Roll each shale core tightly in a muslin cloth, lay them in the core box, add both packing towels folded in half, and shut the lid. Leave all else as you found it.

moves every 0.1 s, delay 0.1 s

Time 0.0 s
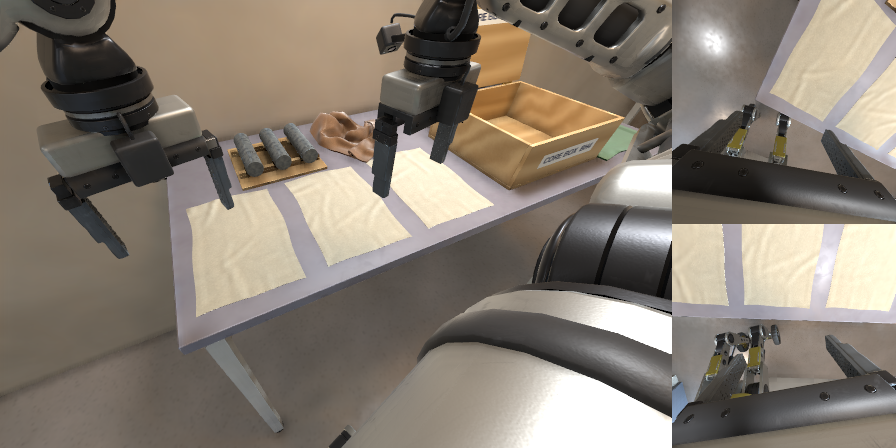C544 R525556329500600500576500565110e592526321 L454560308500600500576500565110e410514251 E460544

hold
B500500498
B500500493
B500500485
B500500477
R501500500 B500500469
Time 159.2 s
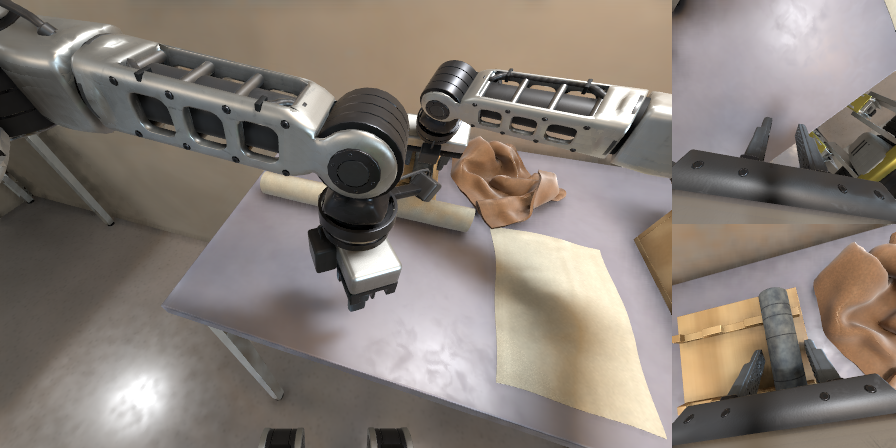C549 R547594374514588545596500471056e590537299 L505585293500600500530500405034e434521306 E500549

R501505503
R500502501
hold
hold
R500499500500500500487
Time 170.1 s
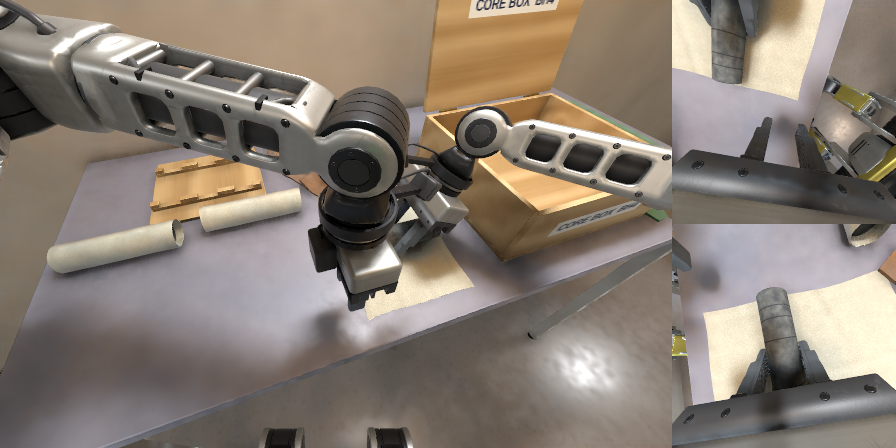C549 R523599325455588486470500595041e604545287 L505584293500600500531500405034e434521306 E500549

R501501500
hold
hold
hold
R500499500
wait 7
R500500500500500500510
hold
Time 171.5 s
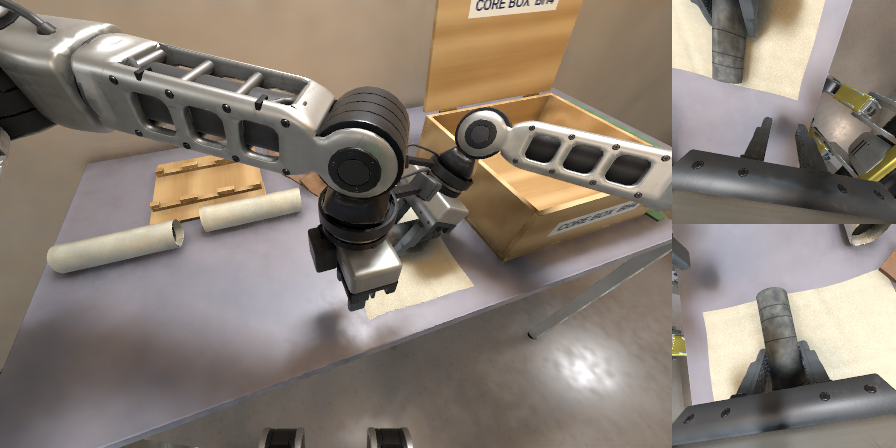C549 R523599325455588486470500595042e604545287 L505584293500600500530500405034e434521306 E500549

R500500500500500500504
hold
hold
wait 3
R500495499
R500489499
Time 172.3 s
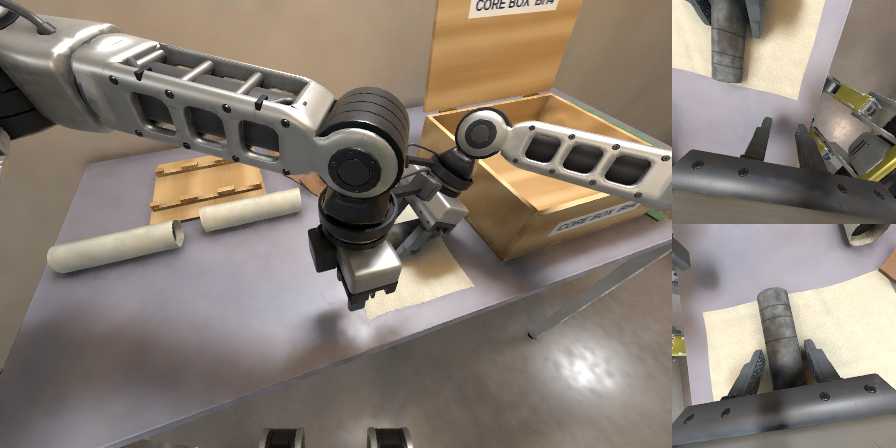C549 R523598325455588486470500595056e604545287 L505584293500600500531500405034e434521306 E500549

R500481500
R500476500500500499500
R501477500500500498500
R503482498501500496495 L501500501
R510488494503500491500 L503502502
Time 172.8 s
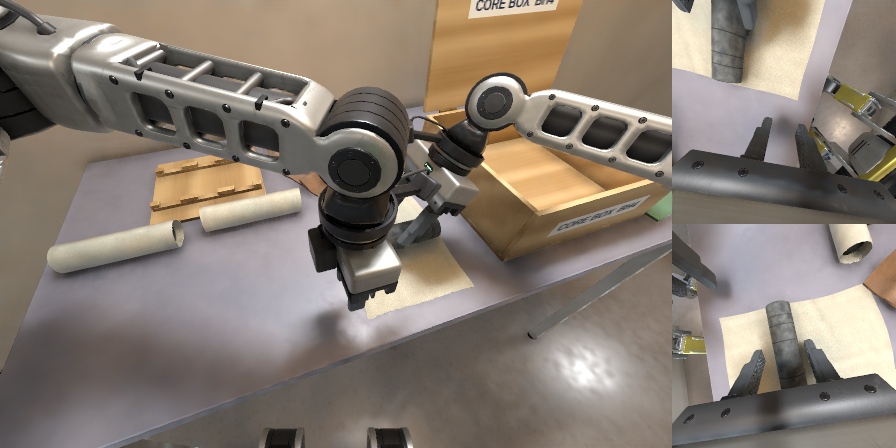C549 R524588325457589486470500595056e605542288 L505584294500600500531500405034e434521306 E500549

R517492489504500488496 L505503504
R522495484504500486500 L508505505
R525498481504500486495 L511506505
R526502480504500487500 L513508505
R525507479503500487495e512491489 L516509506
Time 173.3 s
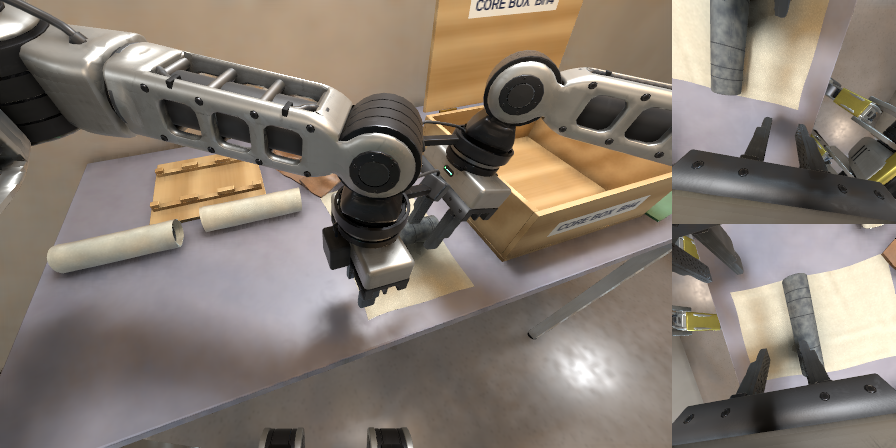C549 R535585316480598495470499595041e610535284 L510587296500600500530500405034e439523307 E500549

R525514480503500488500 L518512507
R523519481503500489500 L518514506
R516520486502500491500 L513515504
R508518493502500493500 L507514502
R503516498 L502513501
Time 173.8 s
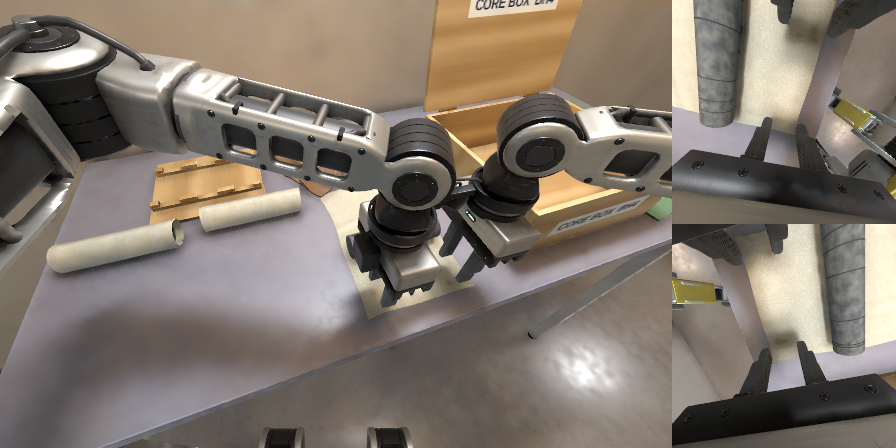C549 R545594308499600500470500595036e613535281 L517594299500600500531500405034e446527307 E500549

R501513500500499499497 L501511500
R500510500 L500508500
R500507500 L500506500
hold
hold
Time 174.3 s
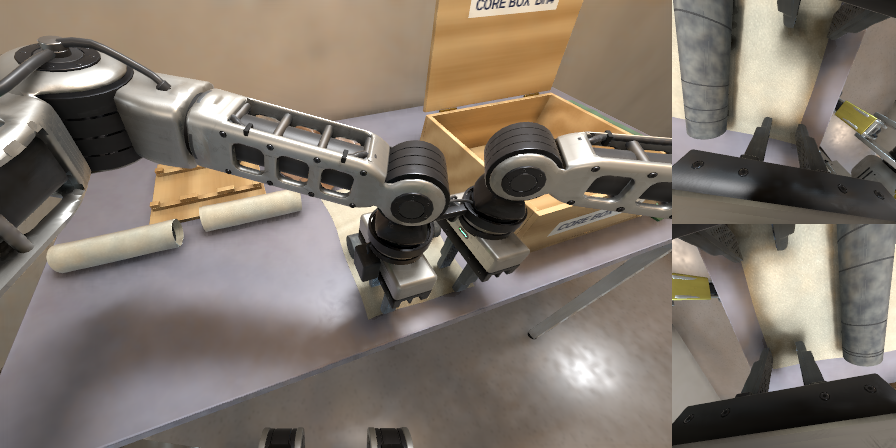C549 R546599308500600500469500595033e612537281 L517599299500600500530500405034e447530307 E500549

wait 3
R500501500 L500501500
R500502500 L500502500
R500503500 L500503500
R500503501 L500504500
R500503501 L500504500
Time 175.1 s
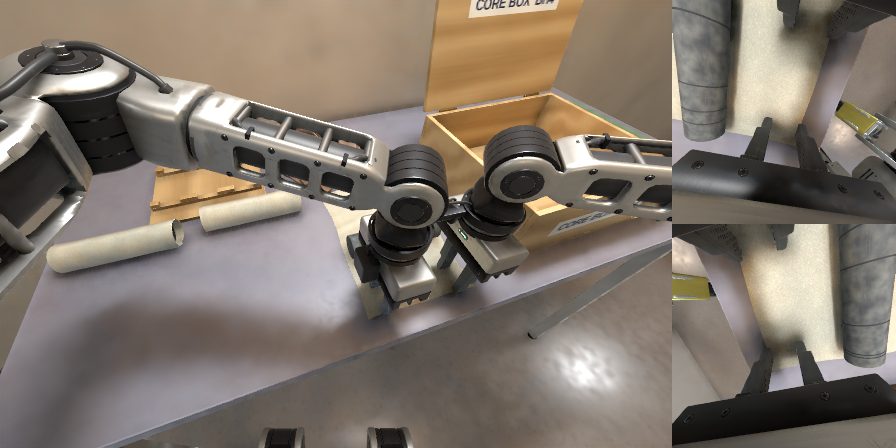C549 R546600308500600500470500595033e612537281 L517599299500600500530500405034e447530307 E500549

R500503500
L500501500
R500501500500501499500
hold
R500501500500500500500
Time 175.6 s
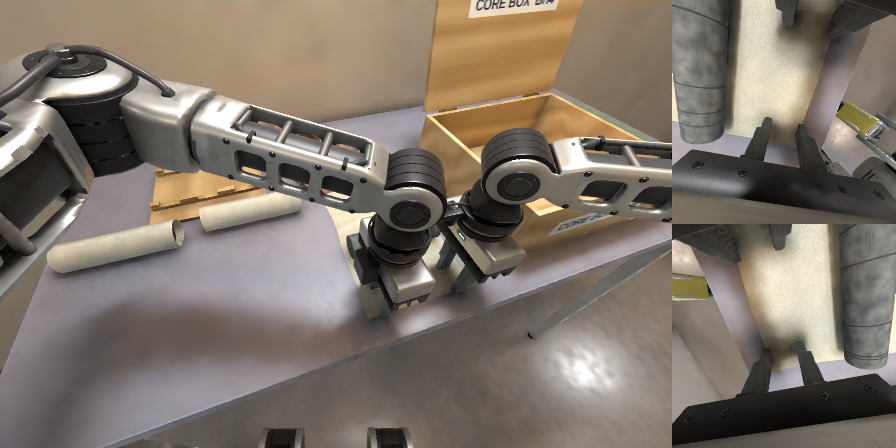C549 R546600308500600500470500595033e612538281 L517600299500600500530500405034e447531307 E500549

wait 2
L499501500
R500502500 L500502500
R500503500 L500502500
R500503500500500500495 L500503500500500500495
L499503501
R499503501500500500492 L499502502500500500492
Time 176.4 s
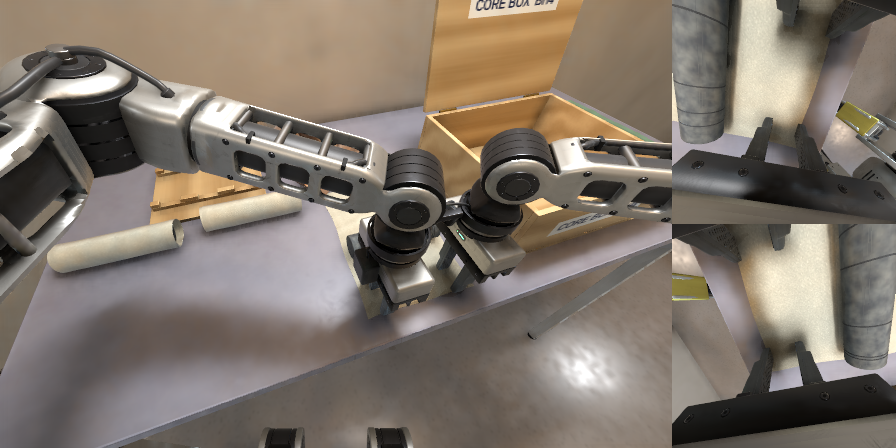C549 R546600308500600500470500595029e612538281 L517600299500600500531500405029e447531307 E500549

R499503502
R500502503500500500496 L499503502500500500496
R500502503 L499503503
R500503503500500500496 L499503503500500501495
R500503503 L499503503
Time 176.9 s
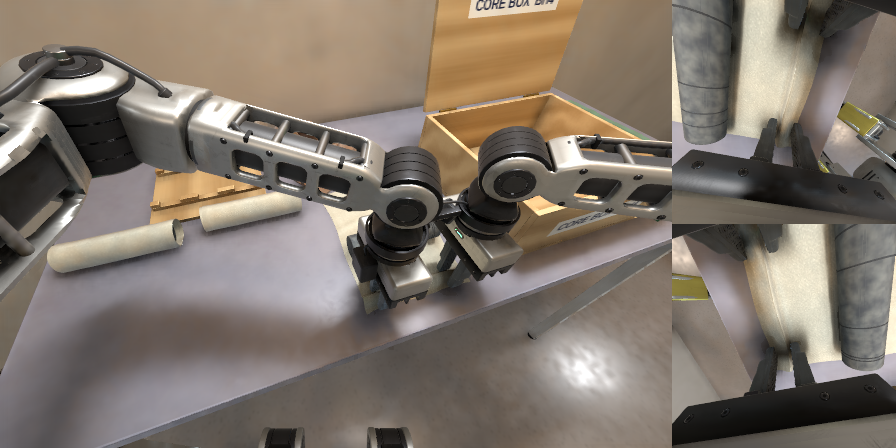C549 R545600309500600500470500595017e612538282 L517600300500600500531500405016e446531307 E500549

R500503503500500500495 L499503503501500500496
L499503503
R499503502500500500497 L499503503500500500497
R499503503 L498503504
R499503503500500500497 L498503503500500501497
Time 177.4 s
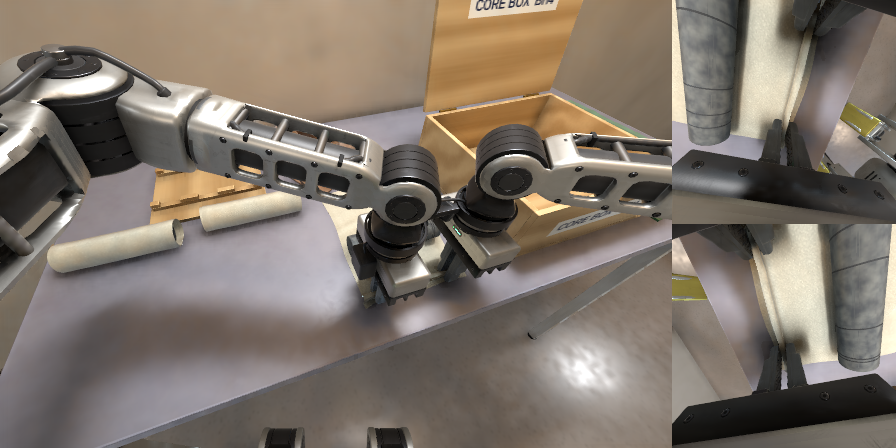C549 R545600310500600500470500595009e611538282 L517600301501600500531500405009e446531308 E500549

L499503503
R500502502 L499503503
R500503503 L499503503
R499503503 L498503503
hold
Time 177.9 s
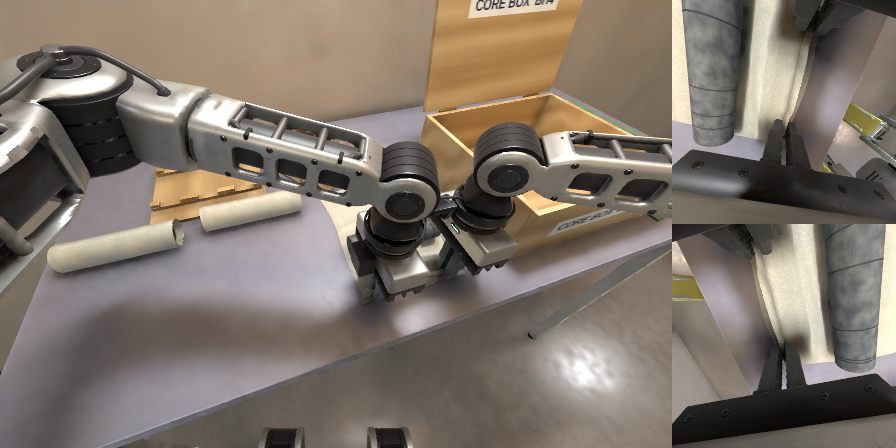C549 R545600311500600500470500595007e611538283 L516600302500600500531500405007e446531307 E500549

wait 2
R500501501 L499501501
R500500502 L499500502
R499497503 L498497502
R498494503 L498494503
R498490503499500500500 L498491504499501499500
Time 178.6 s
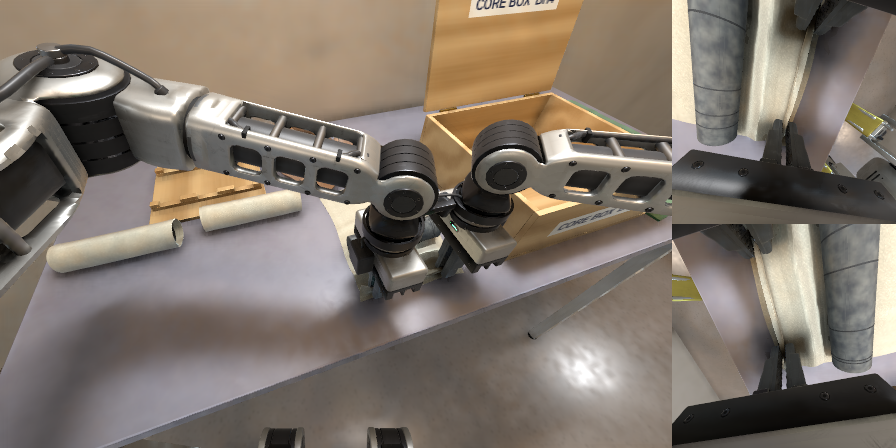C549 R544600312500600500470500595007e610538283 L516600302500600500531500405007e445531307 E500549

R498488505497500499500 L498489505497500498500
R498487507495500498500 L498487507495500498500
R497486508494500498500 L497486508493500498500
R497486509493500498500 L497486509493500498500
R497488510493500498500 L497488510493500498500
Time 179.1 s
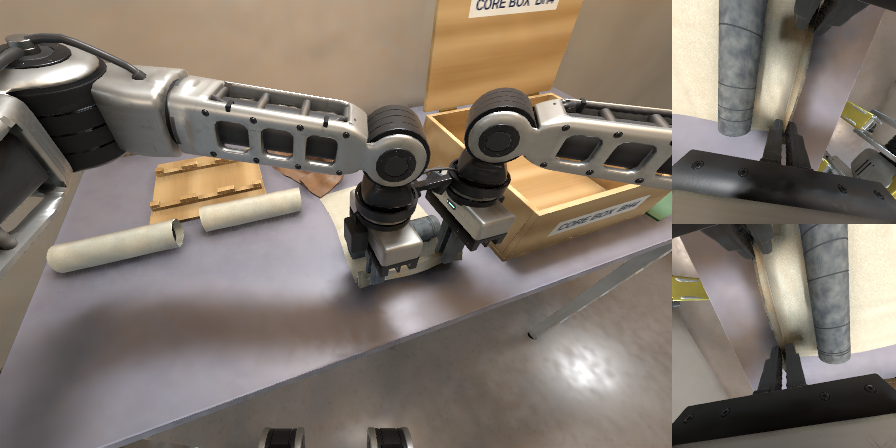C549 R543592315502600492470508595007e605535288 L514593306503600492530491405007e441529307 E500549

R496490512493500498500 L496489511493500498500
R496491512492500497500 L496491512492500498500
R496492513491500497500 L496492513491500497500
R496493513492500497500 L496494513491500497500
R496495513492500497500 L496496513492500497500
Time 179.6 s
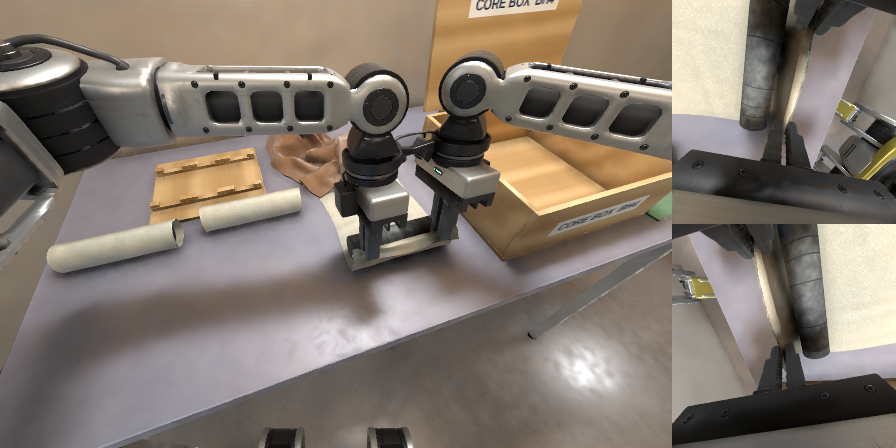C549 R541588321507597478470523593007e598533294 L513588312507597479529478407007e438531307 E500549

R496498512492500497500 L496498512492500498500
R496501512492500497500e480496511 L496500512492500498500
R497502511492500497500e479494511 L497501511492500497500
R497502510492500497500e479495510 L497502510492500497500
R497503509492500497500e479498509 L497503509492500498500
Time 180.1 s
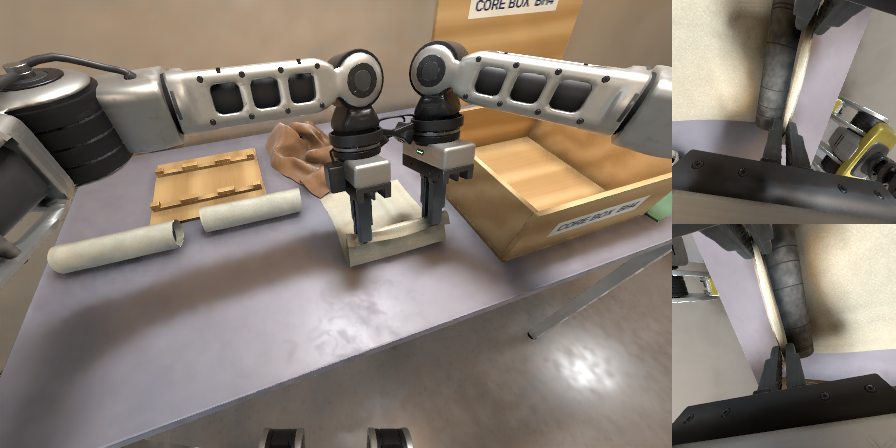C549 R539587328512592462472540587007e585532302 L510587319513592462528460412007e439535307 E500549

R498503509493500498500e480498508 L498504508493500498500
R498504508494500498500e481498507 L498504507494500498500
R498504506494500498500e482499506 L498504506494500498500
R498505505495500498500e483501505 L498504505494500498500
R499504505496500498500e485501504 L499504505495500498500
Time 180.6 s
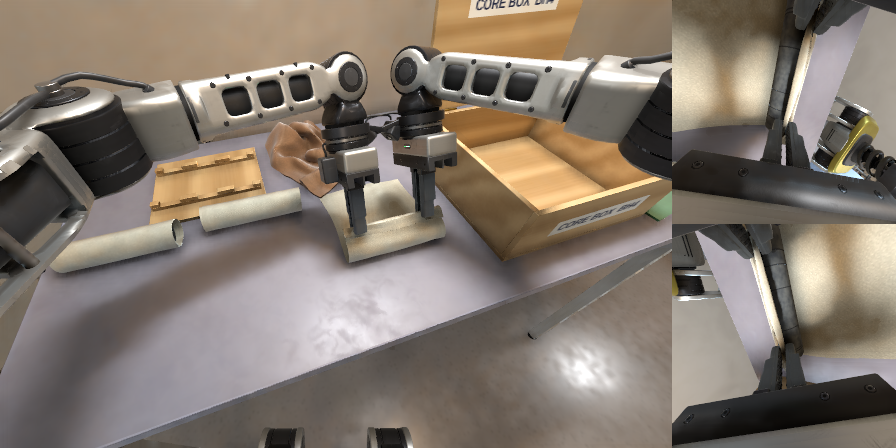C549 R537588332516585450474552581007e574531305 L509589323516585451526448419007e443539307 E500549

R499504503496500499500e487501503 L499504504496500499500
R499504502497500499500e490500502 L499504502
R500503501498500499500e492498503 L499503501498500500500
hold
hold
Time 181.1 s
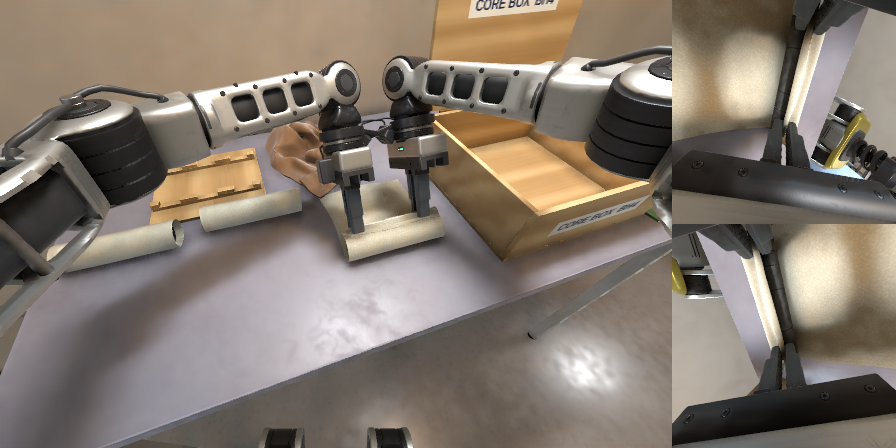C549 R537590333518582446476557578007e569531306 L508591324517582446525443422007e445540307 E500549

hold
R500501501 L500501501
R499502502500500500506 L499502502500500500506
R499502503 L499502503
R499502503500500500512 L499502504500500500511
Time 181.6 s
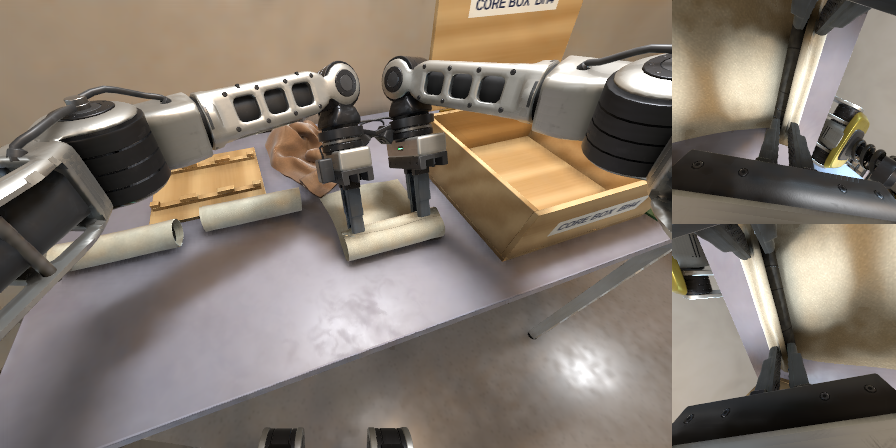C549 R537591334518582445476557578013e568531307 L508591325517582445525443422013e445541307 E500549

R499502504 L499502504
R499501505501500501500 L499501504501500500500
R498498506503500501500 L498498506503500501500
R498495507505500501500 L498495507505500501500
R498493506506500502500 L498493506507500502500
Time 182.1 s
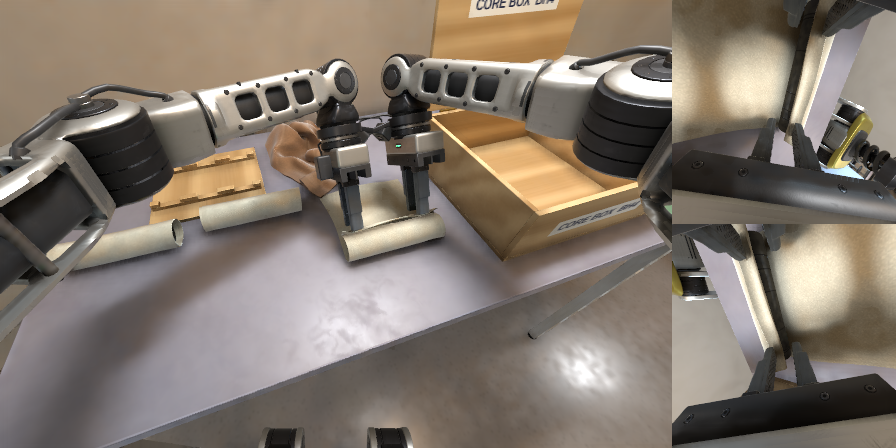C549 R536591337517584448475555580024e567531307 L507591327517584448525445420024e446540307 E500549

R498493505507500503507 L499493504508500502506
R500493503510500503500 L499493502510500503500e492486502
R500493500513500504509 L500493500512500504505
R501493497513500504500 L501494498513500504500
R501495496511500504500 L501495496512500504500
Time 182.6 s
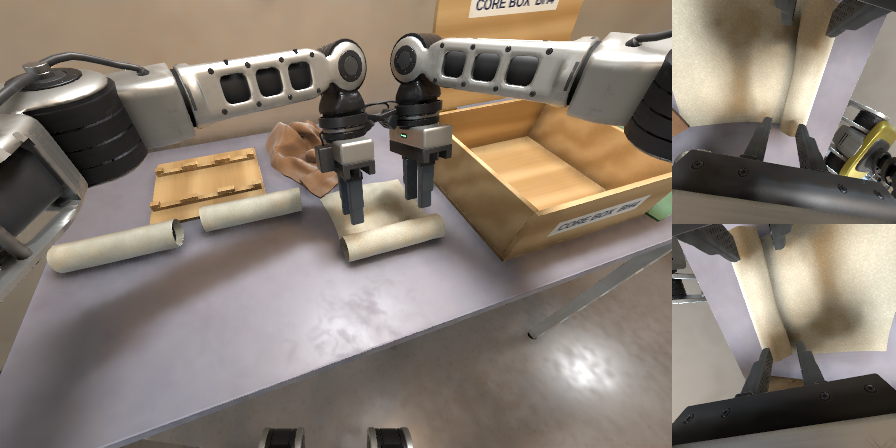C549 R536587338511593466472535589034e578525304 L507587329511594466528465411034e441533307 E500549

R501496496509500503500 L501496496508500503500
R501497496506500502500 L501497497505500502500
L501498499503500501500
R500499500501500501503
R500500500500500500500
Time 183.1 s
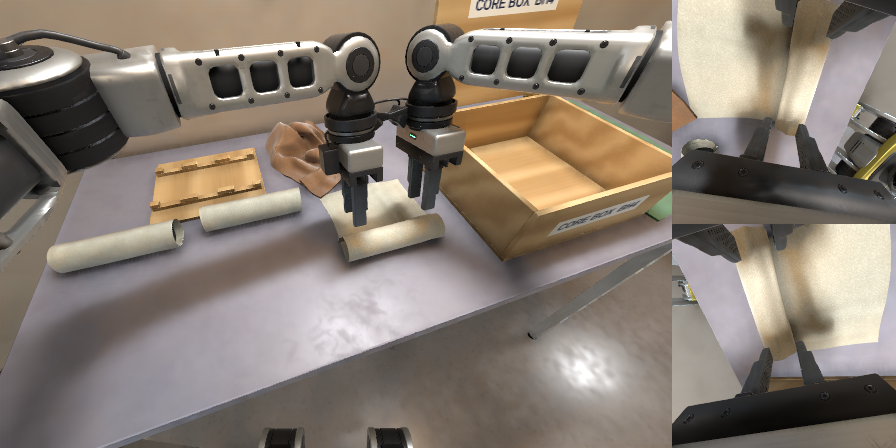C549 R536585336508597476471526592034e584523301 L508585327508597476529474408034e439530307 E500549

R500500500
hold
hold
hold
hold
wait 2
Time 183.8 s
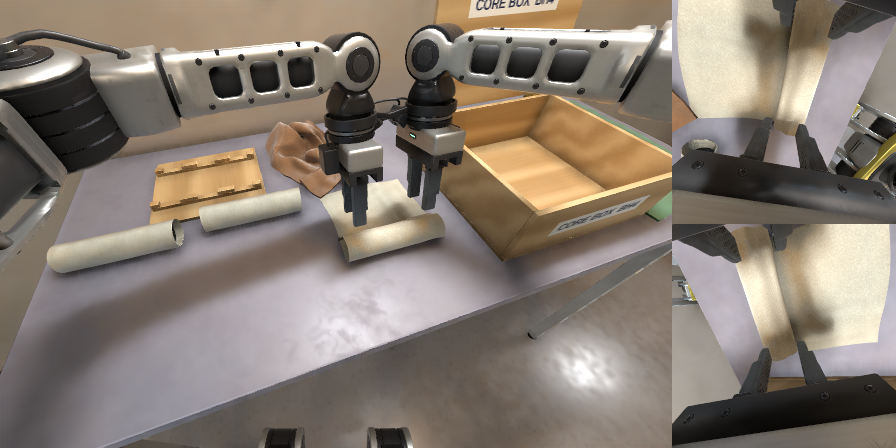C549 R536585336508597475471526592037e584523301 L508586327508597475529474408034e440530307 E500549

hold
R501501498502500501505 L500500498502500500507
R501501496504500502517 L501501496504500501519
R502501494507500502500 L502502494507500502500
R503503494509500503512e517495491 L502503493509500503512
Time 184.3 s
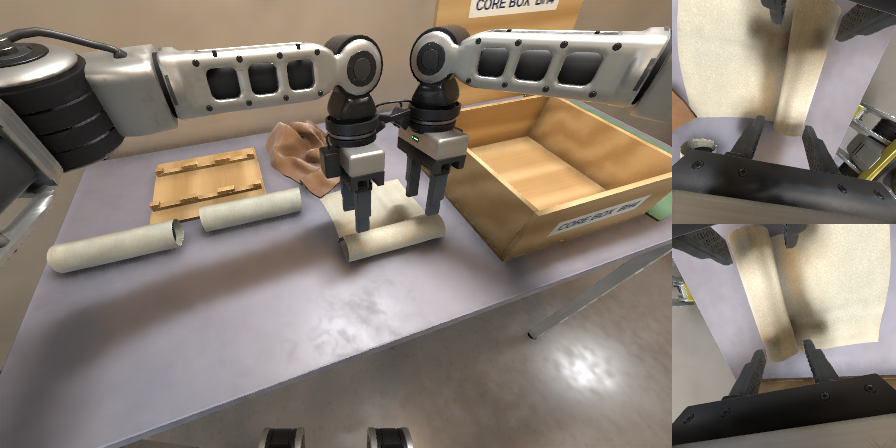C549 R536586335506598481470520593054e588523300 L508586326506598481529480407053e439529307 E500549

R503507493511500504500 L502505493511500504500
R503509493511500504505 L502508494511500504505
R502511495509500503500 L502511495510500503500
R501512498507500502500 L501512497507500502500e502497500
R500513499 L500513499504500501500
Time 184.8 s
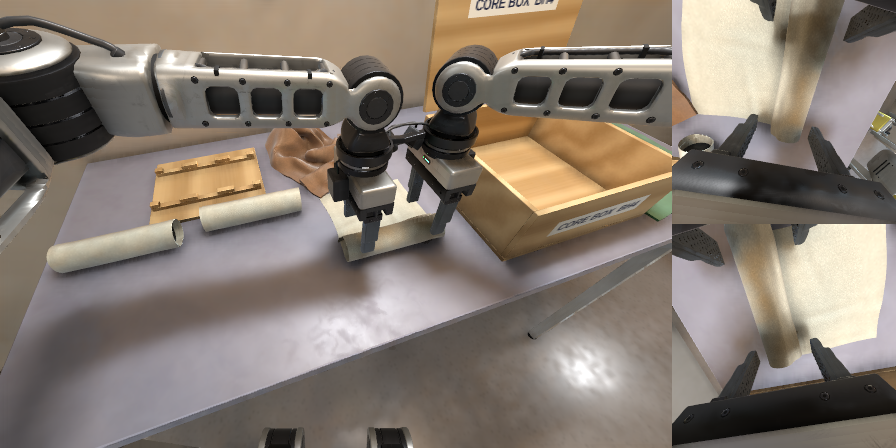C549 R538591332500600499470501595071e597524294 L509591323501600499530499405070e439527307 E500549

R500513499 L500512500
R500512500 L500512500
R500509500 L500510500
R500507500 L500508500
R500505500 L500505500
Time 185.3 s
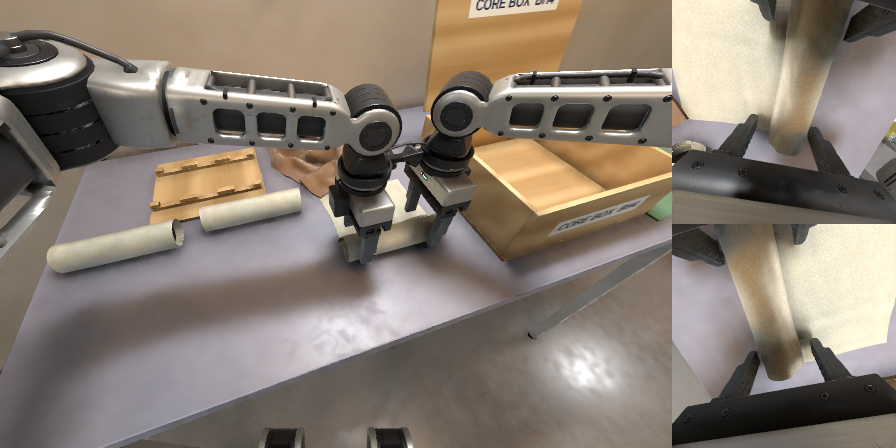C549 R538596332500600500470500595071e597526294 L509596323500600500530500405070e439529307 E500549

R500503500
hold
hold
L500500500
R500500500500500500494 L500500500500500500494
R500500499 L500500499
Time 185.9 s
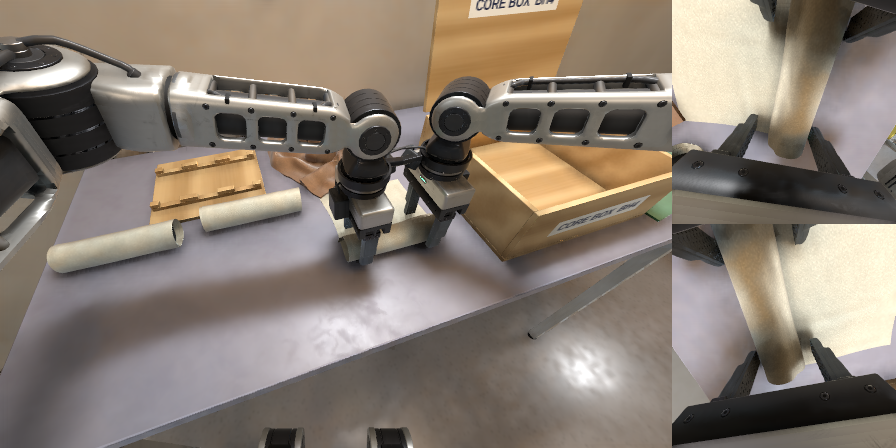C549 R538597332500600500469500595065e597527295 L509597323500600500530500405064e439530307 E500549

R501500498500500500494 L500500498500500500494
L500500498
R501500499500500500493 L501500499500500500493
R500500499 L501500499
R500500499
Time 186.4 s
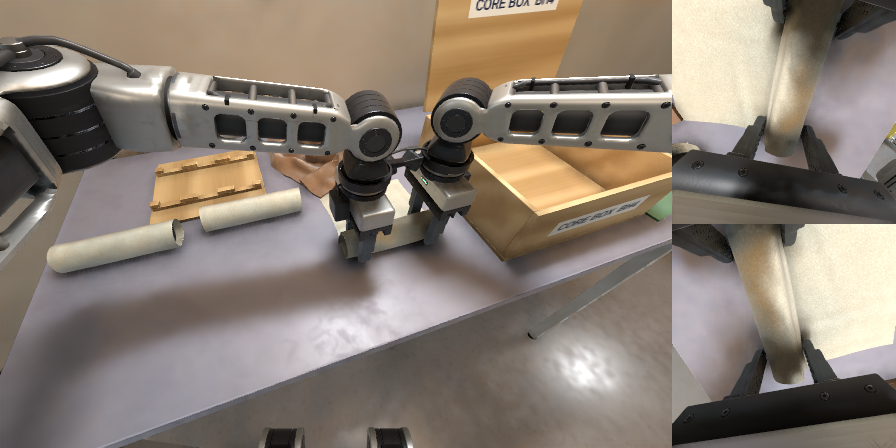C549 R538597331500600500469500595052e598527294 L509597322500600500530500405051e439530307 E500549

L500500499
L500500499
R500500500500500500494 L500500499500500500494
R500500499
hold
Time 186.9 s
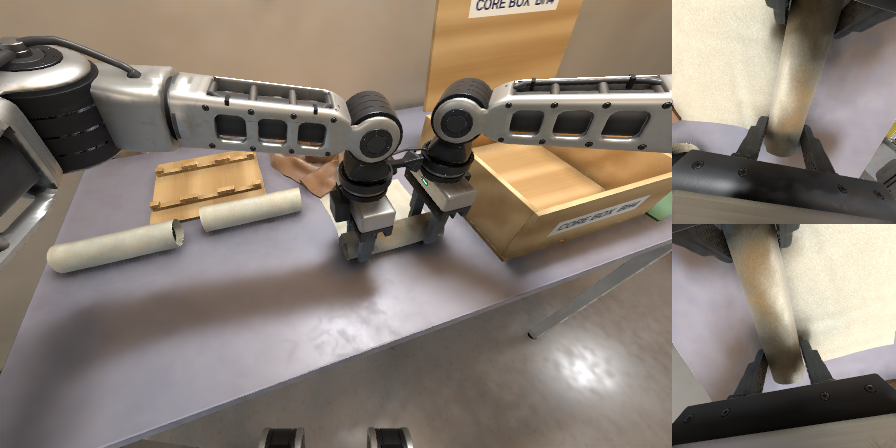C549 R538597331500600500469500595046e598527294 L509597322500600500530500405045e439530307 E500549

hold
R501500500500501500494 L500500500500500500493
hold
R500500500500500500500
hold
R500500500500500500495
hold
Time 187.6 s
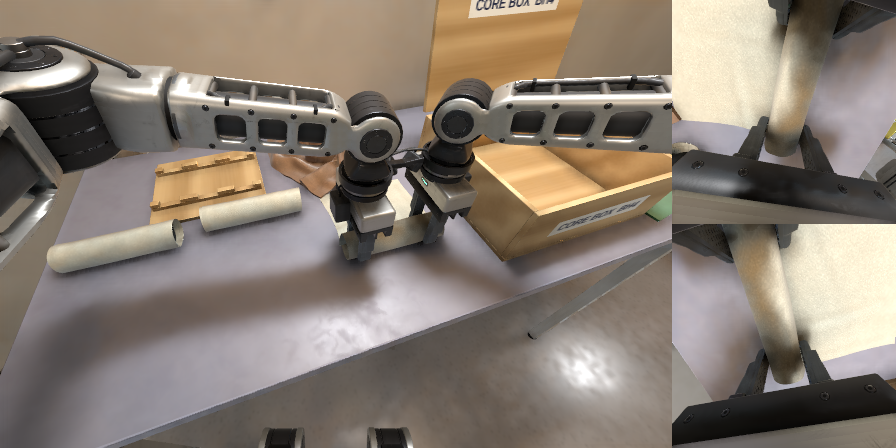C549 R538597331500600500470500595043e598527294 L509597322500600500530500405043e439530307 E500549

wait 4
R501499500499500500500 L500499500498500500500
R501499500497500499500 L500499500497500499500
R500498500496500498500 L500498499495500499500
R500497499494500498500 L500498498494500498500
R501497498493500498500 L500498498493500498500
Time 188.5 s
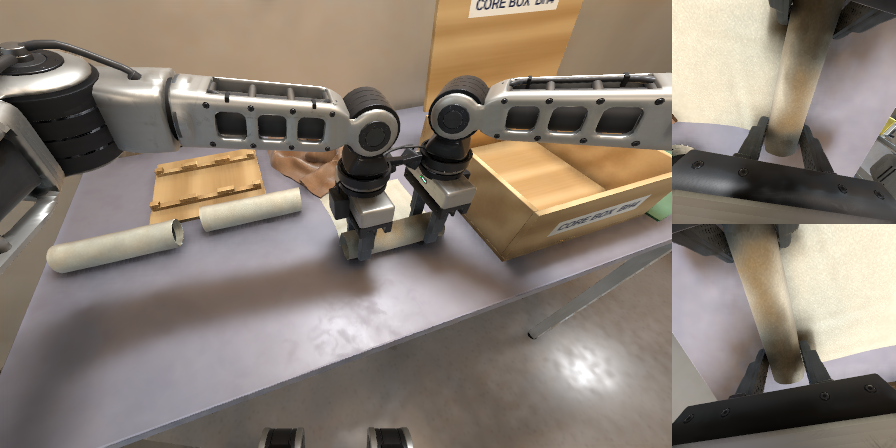C549 R538597330502600493470507595043e596527295 L510597321502600494530493405043e439531307 E500549

R501498498492500497500 L501498498492500497500
R501498499491500497500 L500498498491500497500
R500498499491500497500 L500499498491500497500
R500499498492500497500 L500499498491500497500
R501499498492500497500 L500499498491500498500
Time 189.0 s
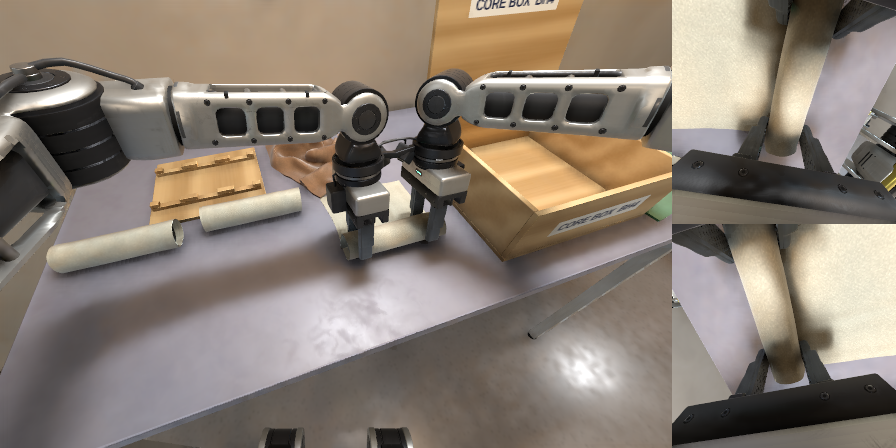C549 R538596329507597477471524593043e590528299 L510596320508597478529476407043e438535307 E500549

R501499498491500497500 L500499498491500498500
R501499498491500497500e487498506 L501499498491500497500
R500499498492500497500 L501499497491500497500
R500498498492500497500 L501499497491500497500
R501499498491500498500 L501499498492500497500
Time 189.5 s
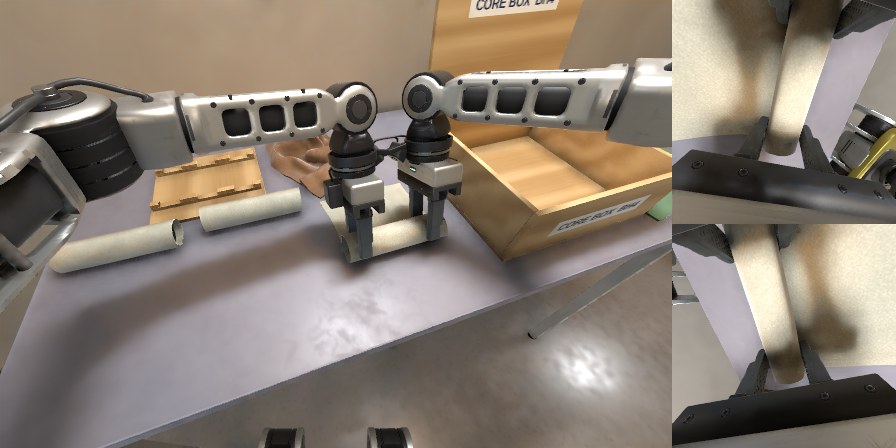C549 R539596328512592463472539588043e585528301 L510596319512592463528461412043e439538307 E500549

R501500498491500498500 L501499498492500497500
R500500498492500497500 L500500498492500498500
R500500499494500497500 L500500499493501498500e506503500
R500500499495500498500 L500500499495501498500
R500501499496500499500 L500500499497500499500
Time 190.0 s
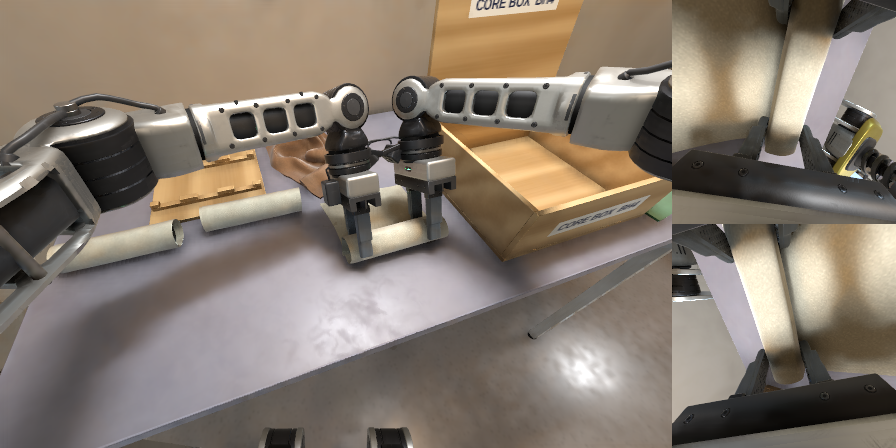C549 R539596328516585449475553581043e578531304 L510596319516585450525447419043e442542306 E500549

L500501499498500499500
hold
hold
L501501499500500500510
hold
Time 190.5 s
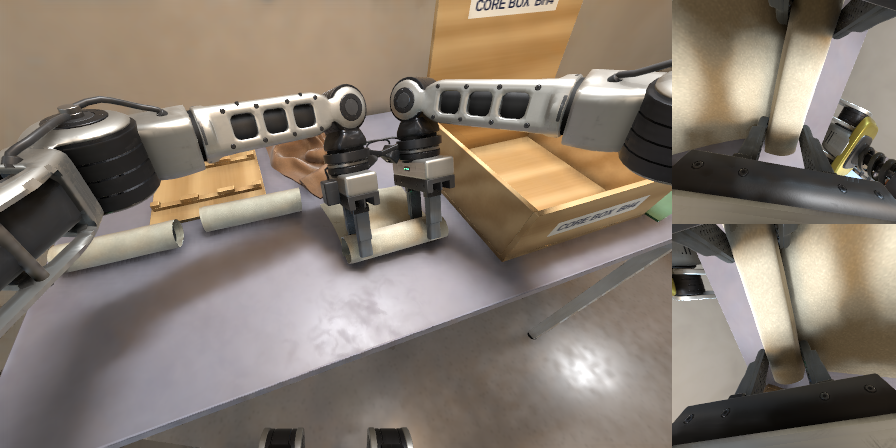C549 R539596328516584448475554580043e577532305 L511596318517584448525446420052e442542306 E500549

hold
L499503501
L499503501500500500503
L499501502
L498500504
hold
